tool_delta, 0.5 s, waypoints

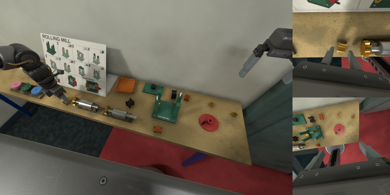R 349 256 264, 0 100 0, 98 0 -21, 110. L -473 580 409, 0 100 0, 86 0 -51, 45. Base. Head 12 54. Camera 1484, 0 81 59, 100 0 0

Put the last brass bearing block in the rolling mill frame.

R500500500 L499500522500500500500 B500500500
